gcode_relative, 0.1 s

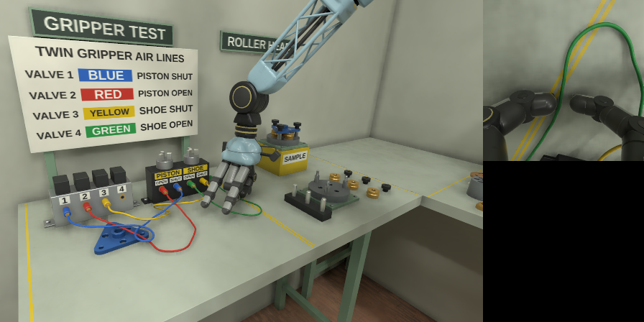R 708 -350 5, 0 13 -99, 6 99 13, 14, tips 0 -20 157, 30 124 157, 0 17 160, -30 125 157. Camera 417 326 369, 37 -87 -33, -91 -41 5

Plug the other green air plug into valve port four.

G91 G1 X0.0 Y0.0 Z0.0 A0.0 B0.0 C0.0 S7.7
M100 (thumb) 0.0 1.6 0.0
M100 (middle) 0.0 -1.3 0.0
